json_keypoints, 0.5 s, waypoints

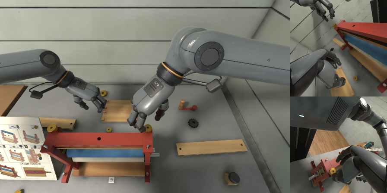R 324 -14 331, 0 0 -100, -52 85 0, 37, tips 17 20 124, 26 74 125, 6 74 124, -13 40 67. L 450 212 217, 0 0 -100, 11 99 0, 40, tips 16 -19 123, 26 -75 125, 6 -75 124, -13 -40 67. Base. Head 0 50. Camera 127 0 681, 64 0 -77, 0 -100 0
{"right": {"points": [323.8, -14.0, 451.3, 338.7, -38.0, 331.3, 308.9, 10.5, 331.4], "thumb": [16.9, 20.4, 123.9], "index": [26.0, 73.5, 124.6], "middle": [5.6, 73.9, 124.0], "ring": [-13.1, 40.3, 66.9]}, "left": {"points": [450.1, 212.1, 336.9, 453.6, 241.3, 216.8, 447.0, 181.8, 217.0], "thumb": [16.3, -18.6, 123.1], "index": [26.1, -75.2, 124.7], "middle": [5.6, -74.8, 124.4], "ring": [-13.1, -40.0, 66.6]}, "base": [0.0, 0.0, 0.000], "head": [-0.002, 0.881]}

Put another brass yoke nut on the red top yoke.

{"right": {"points": [324.0, -14.2, 451.1, 338.8, -38.1, 331.1, 309.0, 10.3, 331.2], "thumb": [17.0, 20.4, 123.9], "index": [26.1, 74.0, 124.5], "middle": [5.6, 73.8, 124.0], "ring": [-13.3, 40.3, 67.0]}, "left": {"points": [452.2, 187.5, 176.9, 463.8, 215.8, 57.0, 443.4, 159.2, 56.7], "thumb": [16.3, -18.4, 123.1], "index": [25.9, -75.2, 124.6], "middle": [5.6, -74.2, 124.3], "ring": [-13.1, -39.8, 66.6]}}
